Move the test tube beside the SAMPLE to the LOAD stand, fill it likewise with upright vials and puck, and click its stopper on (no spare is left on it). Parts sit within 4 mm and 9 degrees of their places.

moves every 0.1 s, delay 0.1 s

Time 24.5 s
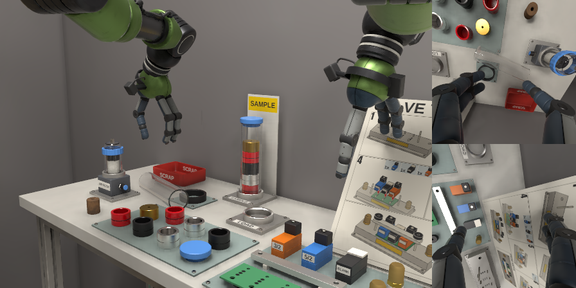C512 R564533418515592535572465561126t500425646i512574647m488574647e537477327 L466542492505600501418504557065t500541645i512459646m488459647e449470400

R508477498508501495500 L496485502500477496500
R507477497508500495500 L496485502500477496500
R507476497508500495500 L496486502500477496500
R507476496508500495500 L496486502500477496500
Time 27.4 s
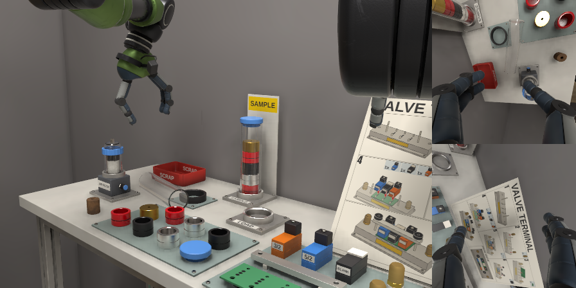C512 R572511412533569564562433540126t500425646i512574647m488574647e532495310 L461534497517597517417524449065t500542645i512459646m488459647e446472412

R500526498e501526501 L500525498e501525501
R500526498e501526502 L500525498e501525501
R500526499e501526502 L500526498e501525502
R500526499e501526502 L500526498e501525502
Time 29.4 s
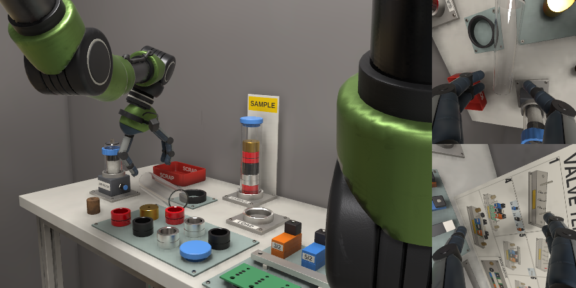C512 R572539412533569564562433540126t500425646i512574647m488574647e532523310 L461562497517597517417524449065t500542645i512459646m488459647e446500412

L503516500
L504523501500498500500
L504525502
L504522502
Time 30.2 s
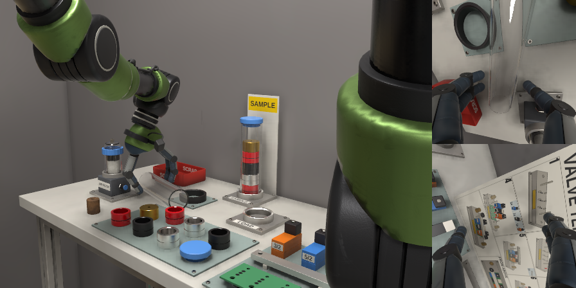C512 R572539412533569564562433540126t500425646i512574647m488574647e532523310 L463574499517597517418524447062t500540646i512461646m488461647e447495416

Lt500489500i500511500m500511500
Lt500493498i500506499m500506498
Lt500483495i500513497m500513497
Lt500473490i500521494m500521494
Lt500472489i500522493m500523493
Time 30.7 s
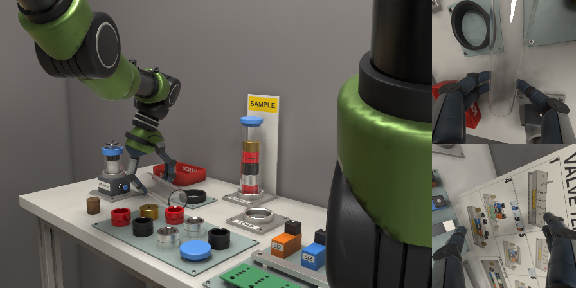C512 R572539412533569564562433540126t500425646i512574647m488574647e532523310 L463575499517597518418524447043t500530645i512470646m488469646e448494417

Lt500472490i500524493m500524493
L501495498501501500500
L503488497502501500500
L508478494505503501500
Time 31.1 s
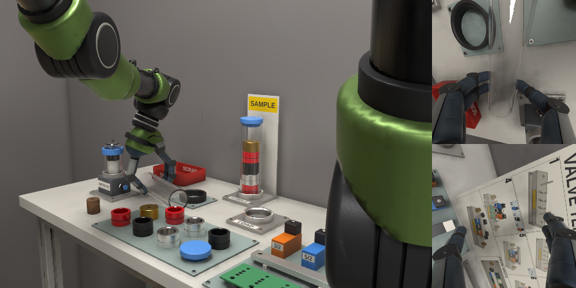C512 R572539412533569564562433540126t500425646i512574647m488574647e532523310 L463575499517597518418524448042t500529644i512470646m488469646e448495416

L515466490510505503500
L522461485514506505500
L527461481518507506500
L529466479521507506500
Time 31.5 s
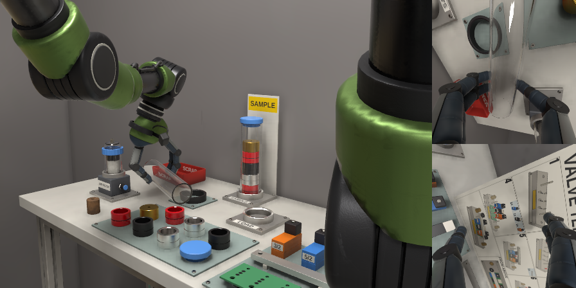C512 R572539412533569564562433540126t500425646i512574647m488574647e532523310 L468564497515595528415527455042t500529644i512470646m488469646e449506404

L530472477522507506500
L530476477522506505500
L529478477522506505500
L529480477523507505500
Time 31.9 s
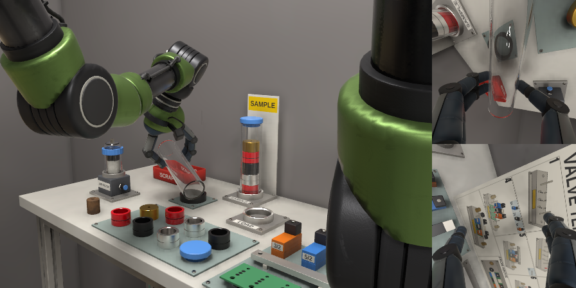C512 R572539412533569564562433540126t500425646i512574647m488574647e532523310 L477556491512587547410530468042t500529644i512470646m488469646e451514392

L529482477523507506500
L529483476523507506500
L528483477522507505500
L528484476522507505500
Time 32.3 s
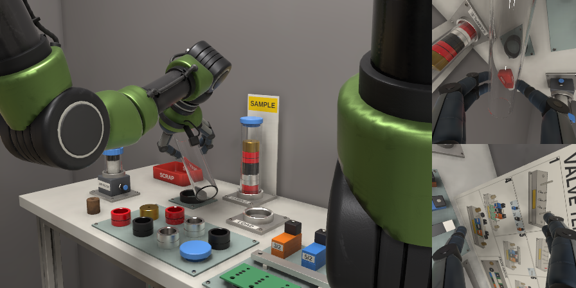C512 R572539412533569564562433540126t500425646i512574647m488574647e533523310 L488549483511571570406529485042t500529644i512470646m488469646e451521375

L528486476522507505500
L528487476523507505500
L528486477523507505500
L528487477523507505500
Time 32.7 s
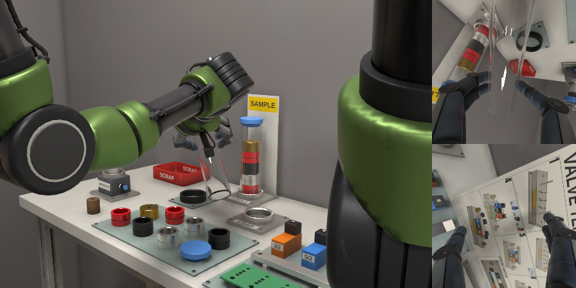C512 R572539412533569564562433540126t500425646i512574647m488574647e533523310 L498544476513551585403526500042t500529644i512470646m488469646e449524365

L528488477522508505500
L528491476522508505500
L527492476522508505500
L527496476522508505500
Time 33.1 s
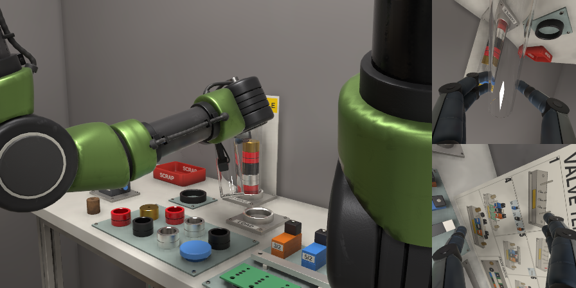C512 R572539412533569564562433540126t500425646i512574647m488574647e533523310 L507539469518529594403518513042t500529644i512470646m488469646e447526359

L527499477522509505500
L527504477521509504500
L525509478520509504500
L522512481516509504500
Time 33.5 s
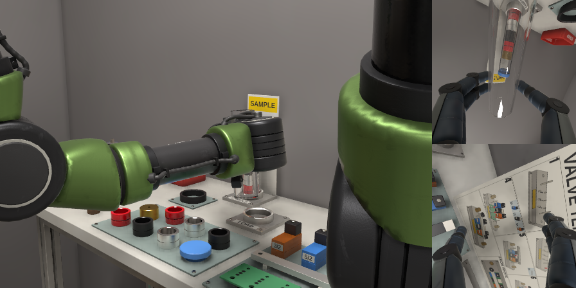C512 R572539412533569564562433540126t500425646i512574647m488574647e533523310 L517539461526506596404507526042t500529644i512470646m488469646e446526357

L516512485512507503500
L509508490507505502500
hold
hold
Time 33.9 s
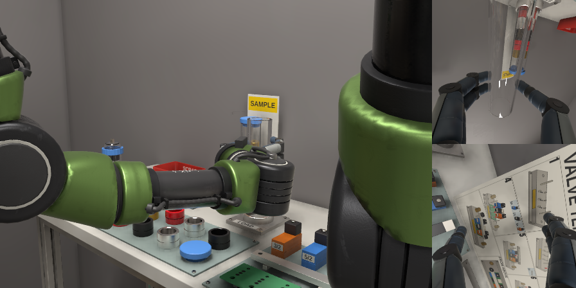C512 R572539412533569564562433540126t500425646i512574647m488574647e533523310 L522542457533495594406500533042t500529644i512470646m488469646e447526356

L500500499
hold
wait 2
L499501500
L499503500
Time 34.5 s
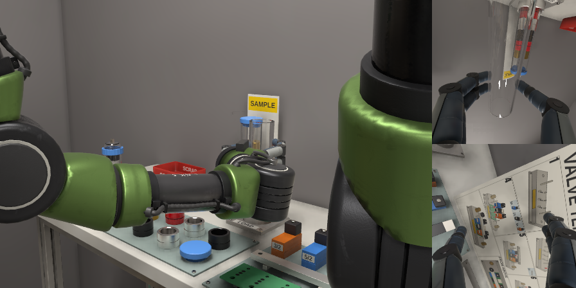C512 R572539412533569564562433540126t500425646i512574647m488574647e533523310 L523543457534494594406499534042t500529644i512470646m488469646e447526356

L499505500t500474491i500525492m500525493
L499506500
L499506500
L499506500
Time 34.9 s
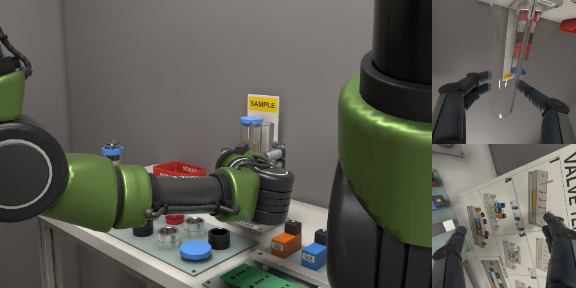C512 R572539412533569564562433540126t500425646i512574647m488574647e533523310 L523545457534494594406499534042t500529644i512470646m488470646e447526357

L499506500
L499506500
L499506500
L499507499t500475492i500523493m500523493
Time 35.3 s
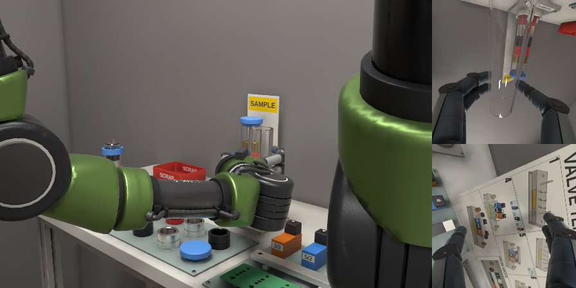C512 R572539412533569564562433540126t500425646i512574647m488574647e533523310 L522547457534494594406499534042t500529644i512470646m488470646e448526357

L499506499t500488497i500511497m500511497
L499504499t500501500i500500501m500500501
L500502499t500501500i500498500m500498500
Lt500502500i500497500m500497500
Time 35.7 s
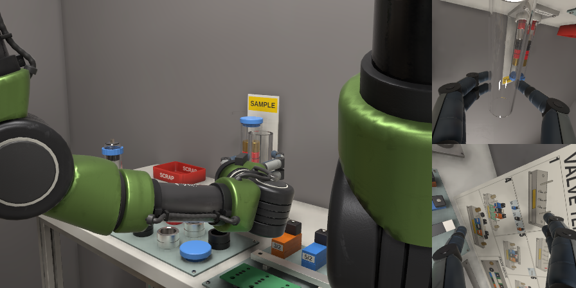C512 R572539412533569564562433540126t500425646i512574647m488574647e533523310 L522549457534494594406499534045t500531645i512468647m488468647e449526357

Lt500503500i500497500m500497500
Lt500508500i500493500m500493500
Li500495500m500495500
L499500500t500505501i500496500
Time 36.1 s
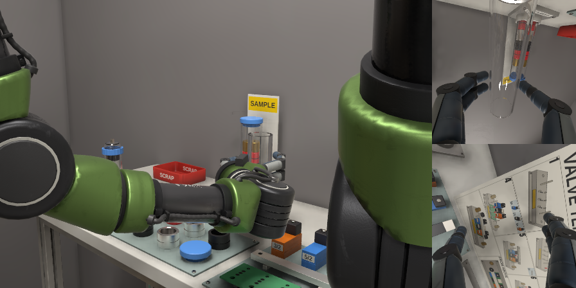C512 R572539412533569564562433540126t500425646i512574647m488574647e533523310 L522549457534494594406499534052t500534645i512465647m488465647e449526358

L498500498
L496498493t500501501
L495497486
L495496484498500501500
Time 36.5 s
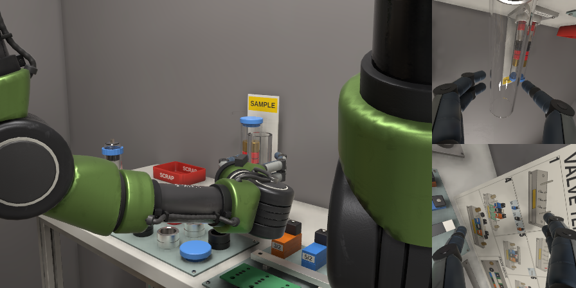C512 R572539412533569564562433540126t500425646i512574647m488574647e533523310 L522549456534494594406499534061t500540646i512461647m488462647e447526356

L494495484496501503500
L491496485492503507500
L488497485489505510500
L486499485487507513500
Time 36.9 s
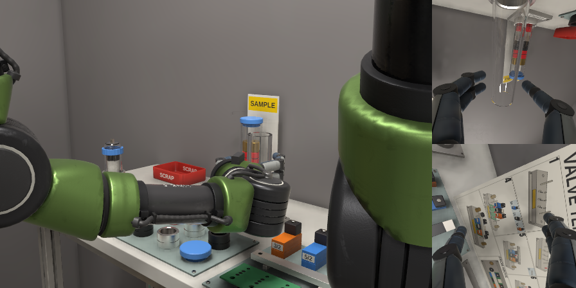C512 R572539412533569564562433540126t500425646i512574647m488574647e533523310 L520549451536502593407497536061t500540646i512461647m488461647e441527352

L485500487486508514500
L485502490485508515500
L484503493485508516500t500495500i500505500m500505500
L483504497485509516500
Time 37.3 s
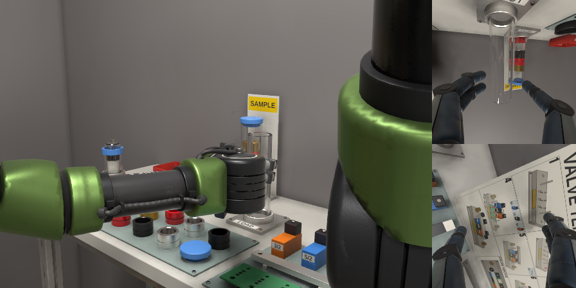C512 R572539412533569564562433540126t500425646i512574647m488574647e533523310 L515549447542524588412489545061t500540646i512461647m488462647e432528348

L482504500485509516500t500495500i500505500m500505500
L481504502485509516500t500499500i500501500m500501500
L481505503485508516500t500491498i500507499m500507499
L480506505486508516500t500499500i500501500m500501500
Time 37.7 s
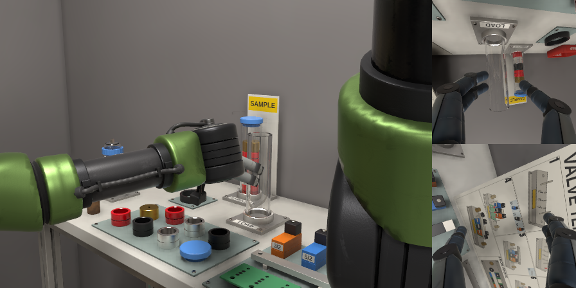C512 R572539412533569564562433540126t500425646i512574647m488574647e533523310 L509552447544547577420482557051t500535646i512466647m488466647e428528345

L481506506486509516500t500491498i500507499m500507499
L480506507485509516500t500502500i500499500m500499500
L480506507485509516500t500502500
L480507507485509516500t500504501i500498500
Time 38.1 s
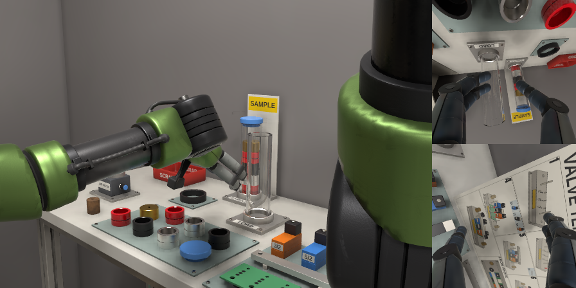C512 R572539412533569564562433540126t500425646i512574647m488574647e533523310 L504554448541564564428479567041t500529644i512471646m488471646e428528345

L480507507486510516500
L480507508486510516500
L480506508486510516500
L480507509485510515500
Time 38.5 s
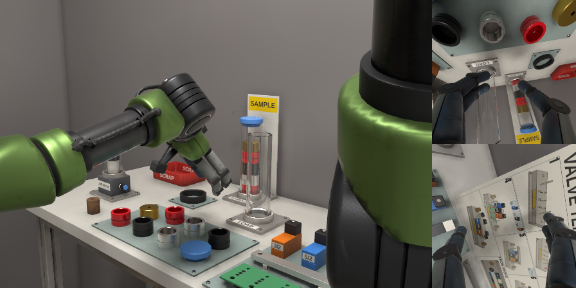C512 R572539412533569564562433540126t500425646i512574647m488574647e533523310 L496558451533583546442480579047t500533645i512469646m488468646e432528349

L480508508485510515500
L480509508485510515500
L480509508485511515500
L480510508485511515500
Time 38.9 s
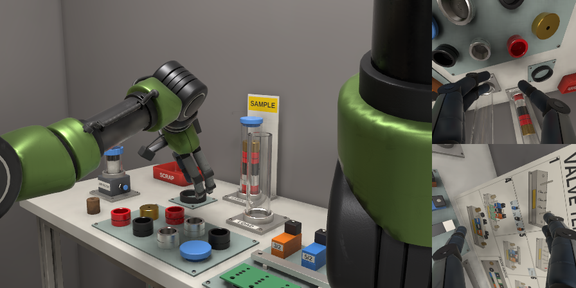C512 R572539412533569564562433540126t500425646i512574647m488574647e533523310 L489561454522594527455486588047t500533645i512469646m488468646e436528355

L480511507485511515500
L481511506486510514500
L483511505488509513500
L487509504491507510500
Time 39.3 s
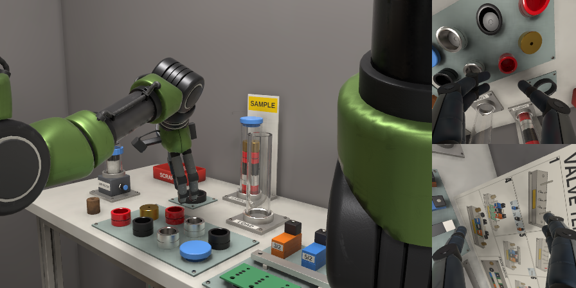C512 R572539412533569564562433540126t500425646i512574647m488574647e533523310 L483565456508599508468495595047t500533645i512469646m488468646e440526363

L492506502494505507500
L496503500
hold
hold
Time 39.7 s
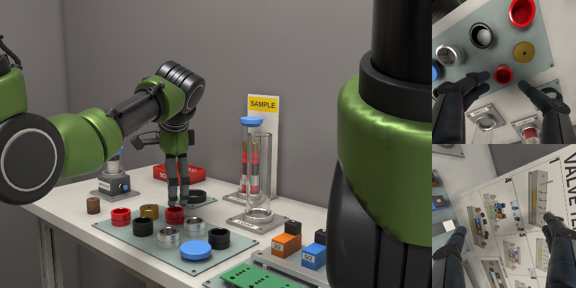C512 R572539412533569564562433540126t500425646i512574647m488574647e533523310 L480567457500600501474499596047t500533645i512469646m488468646e441526365

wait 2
L500502499
L500506499
L500513500
L500517500
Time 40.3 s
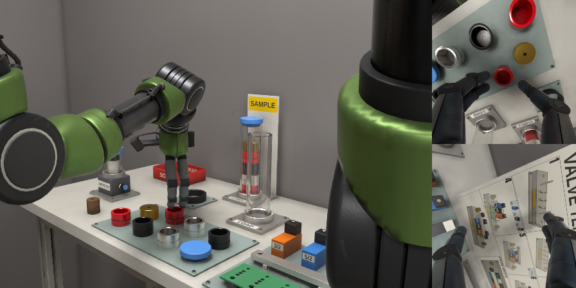C512 R572539412533569564562433540126t500425646i512574647m488574647e533523310 L480569457500600500474500596047t500533645i512469646m488468646e441526365

L500517500
L499514499t500496500i500504500m500504500
L500509499t500489500i500511500m500511500
L499505499t500493498i500505499m500505499
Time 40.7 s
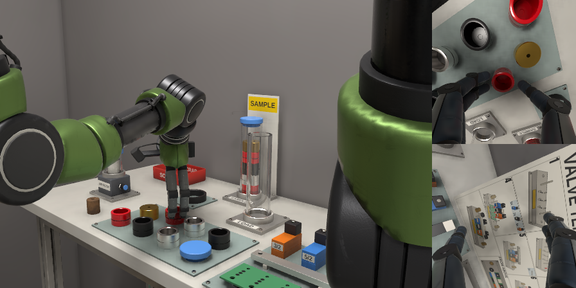C512 R572539412533569564562433540126t500425646i512574647m488574647e533523310 L480574457500600500474500596045t500532645i512469646m488469646e441526365

Lt500498500i500502500m500502500
Lt500495498i500504499m500504499
L500500499t500484495i500513497m500513497
Lt500474490i500520494m500521494
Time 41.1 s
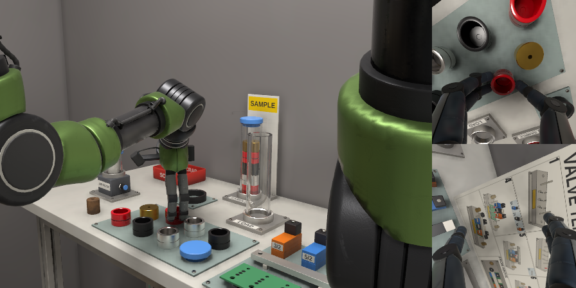C512 R572539412533569564562433540126t500425646i512574647m488574647e533523310 L480576457500600501474499596033t500526645i512475646m488475646e441526365

Lt500473489i500522493m500522493
hold
L500496499
L500490499
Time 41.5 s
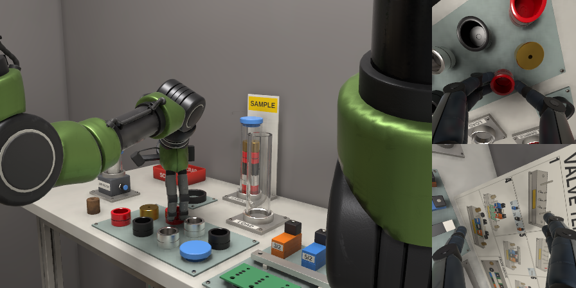C512 R572539412533569564562433540126t500425646i512574647m488574647e533523310 L480575457500600500474500596030t500524644i512476646m488476646e441526365

L501477499
L504462499
L510449499
L519441500
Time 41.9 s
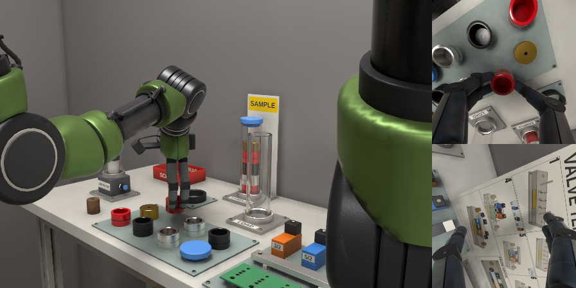C512 R572539412533569564562433540126t500425646i512574647m488574647e533523310 L480567457500600501474499596030t500524644i512476646m488476646e441526365

L527437500
L533435500
L535436500
L537437501
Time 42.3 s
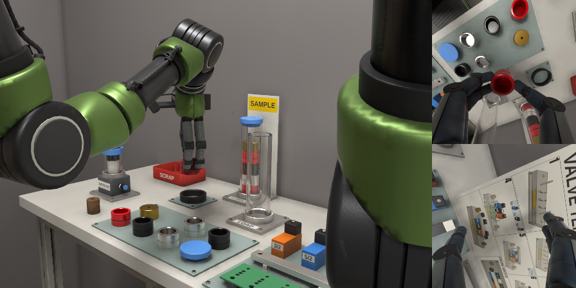C512 R572539412533569564562433540126t500425646i512574647m488574647e533523310 L491544457500600501474499596030t500523644i512476646m488476646e450522374

L543443501
L551453501
L557468501
L559484501
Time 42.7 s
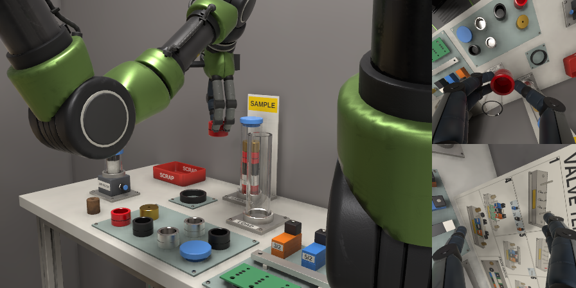C512 R572539412533569564562433540126t500425646i512574647m488574647e533523310 L507528458500600501474499596030t500523644i512476646m488476646e462514384

L552495501
L539501501
L523502500
L510501500
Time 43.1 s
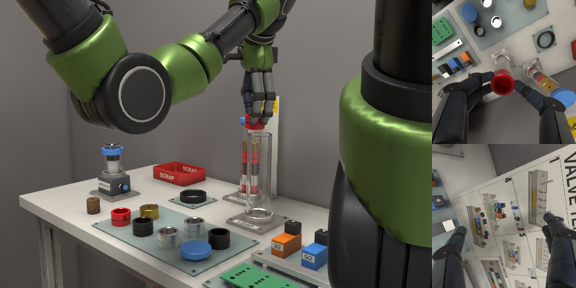C512 R572539412533569564562433540126t500425646i512574647m488574647e532523310 L522527459499600500474499596030t500523644i512476646m488476646e471509387

L503500499
hold
hold
L500500499
L499502499
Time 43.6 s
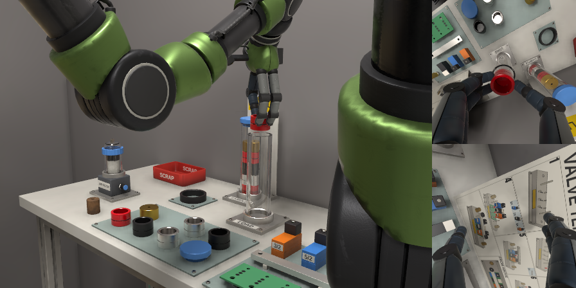C512 R572539412533569564562433540126t500425646i512574647m488574647e532523310 L523527459500600501474499596030t500523644i512476646m488476646e472509387

L499505499
L499506499
L499507499
L499507499
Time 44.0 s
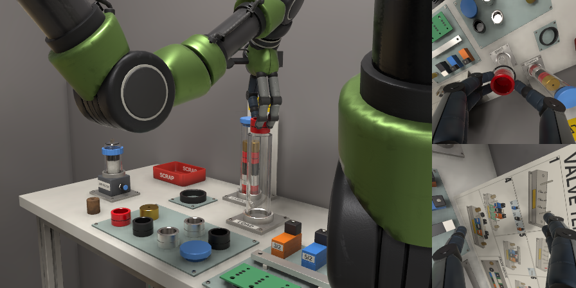C512 R572539412533569564562433540126t500425646i512574647m488574647e532523310 L523529459500600501474499596030t500523644i512476646m488476646e471509386

L499507499
hold
Lt500475490i500522492m500522492
hold
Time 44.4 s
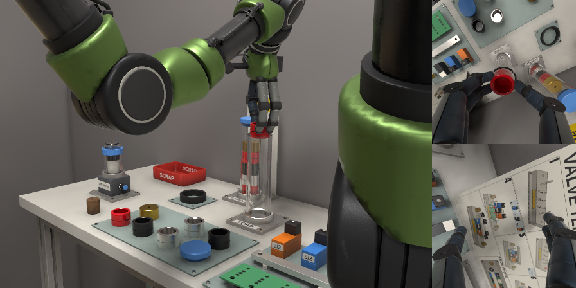C512 R572539412533569564562433540126t500425646i512574647m488574647e532523310 L523531459500600501474499596030t500523644i512476646m488476646e471510386

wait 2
L499500499t500480493i500518494m500518494
L499501499t500492498i500507498m500507498
Lt500501500i500499500m500499500
Lt500502500i500498500m500498500
Lt500503500i500497500m500497500
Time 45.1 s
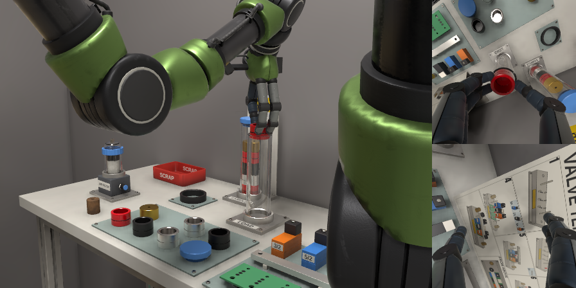C512 R572539412533569564562433540126t500425646i512574647m488574647e532523310 L523532459500600501474499596034t500525645i512474646m488474646e470510386

Lt500503500i500496500m500496500
Lt500505500i500495500m500496500
hold
Lt500503501m500498500
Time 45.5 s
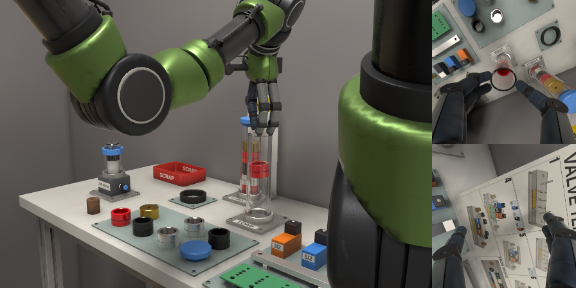C512 R572539412533569564562433540126t500425646i512574647m488574647e532523310 L523532459500600501474499596042t500530645i512470646m488470646e470510386

Lt500502501
L499497499
L497492498
L488489493
L474491485
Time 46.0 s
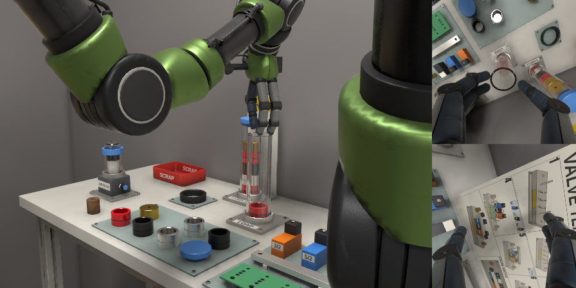C512 R572539412533569564562433540126t500425646i512574647m488574647e532523310 L522530459500600501474499596046t500533646i512469646m488469646e470510386

L462503479
L455520475
L456537476
L460550478
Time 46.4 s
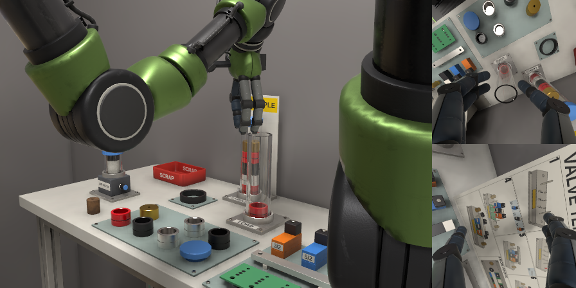C512 R572539412533569564562433540126t500425646i512574647m488574647e532523310 L510533452500600501474499596046t500533646i512469646m488469646e460518378

L465557481
L468560482
L470558484
L473554485
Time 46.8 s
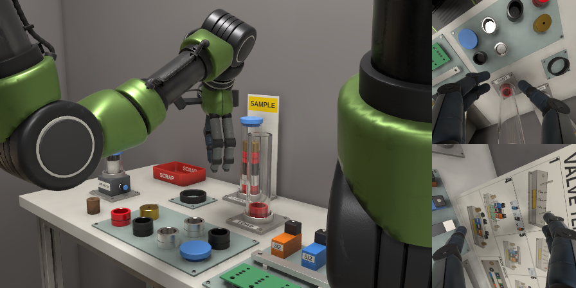C512 R572539412533569564562433540126t500425646i512574647m488574647e533523310 L499552446500600501474499596046t500533646i512468646m488469646e447525366

L477544487
L483532490
L490519494
hold
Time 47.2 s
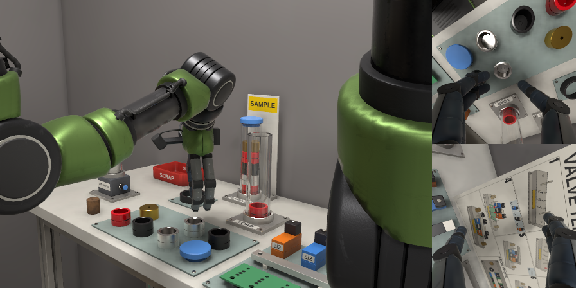C512 R572539412533569564562433540126t500425646i512574647m488574647e533523310 L491566442500600500474500596046t500533646i512468646m488469646e441527359

L498503498
hold
hold
L500499499
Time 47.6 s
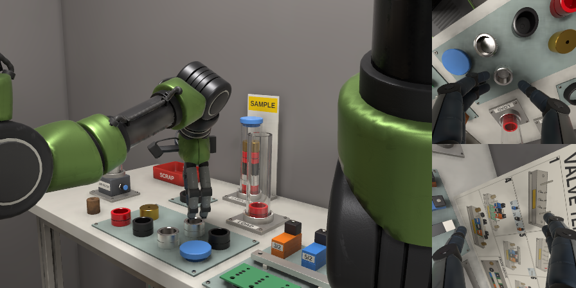C512 R572539412533569564562433540126t500425646i512574647m488574647e533523310 L491568441500600501474499596046t500533646i512468646m488469646e440527359

hold
hold
hold
L500499500
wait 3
L500503499
L500507499
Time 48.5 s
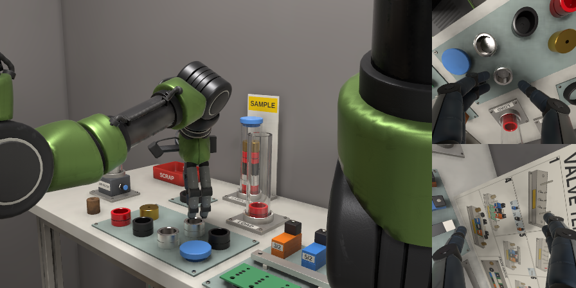C512 R572539412533569564562433540126t500425646i512574647m488574647e533523310 L491568442500600501474499596046t500533646i512468646m488469646e441527359

L499513499
L499518500
L499517500
L499514499t500496500i500504500m500504500
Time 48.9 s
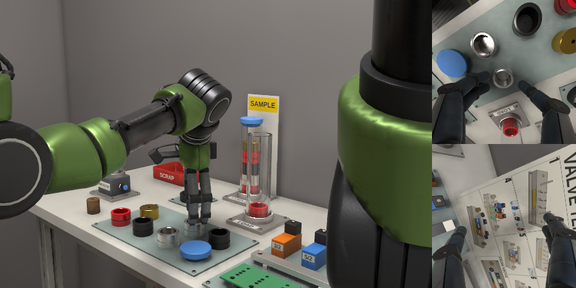C512 R572539412533569564562433540126t500425646i512574647m488574647e533523310 L491572442500600500474500596046t500533646i512468646m488469646e440527359

L500508499t500489500i500511500m500511500
L500505499t500493498i500505499m500505499
Lt500498500i500502500m500502500
Lt500493498i500504499m500504499
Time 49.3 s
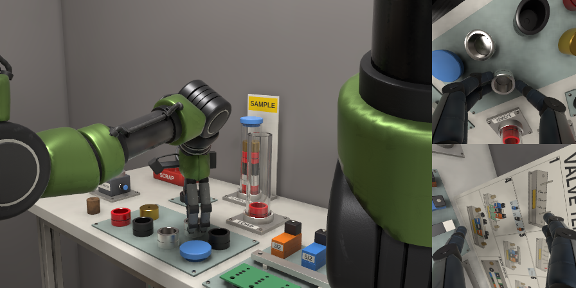C512 R572539412533569564562433540126t500425646i512574647m488574647e533523310 L491576442500600500474499596034t500526645i512474646m488475646e440527358

Lt500482495i500513497m500513497
Lt500473489i500521493m500521493
Lt500473488i500522492m500522492
Li500523492
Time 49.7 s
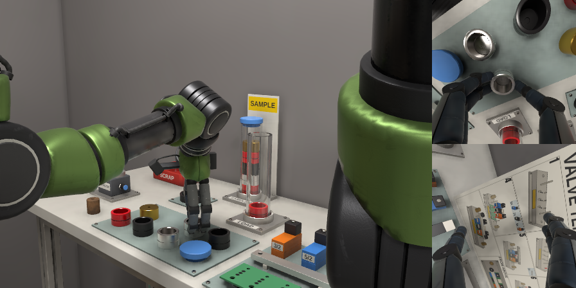C512 R572539412533569564562433540126t500425646i512574647m488574647e533523310 L491576442500600501474499596030t500523644i512475646m488476646e440527358

L499496499t500475489m500522492
L499490499
L500478500
L502464500
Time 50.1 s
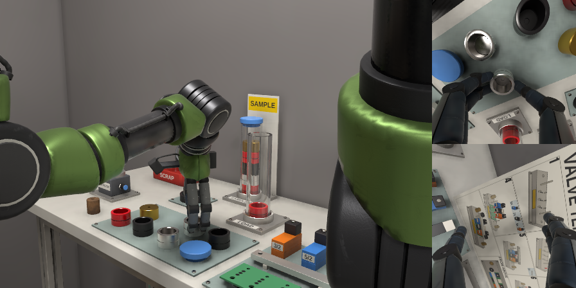C512 R572539412533569564562433540126t500425646i512574647m488574647e533523310 L491574442500600501474499596030t500523644i512475646m488476646e440527358

L505449502
L510439504
L514433506
L517432508
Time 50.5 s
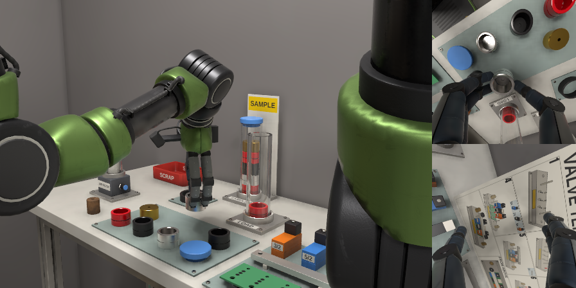C512 R572539412533569564562433540126t500425646i512574647m488574647e533523310 L493557443500600501474499596030t500523644i512475646m488476646e445526363

L520432509
L523434511
L531442515
L541456522
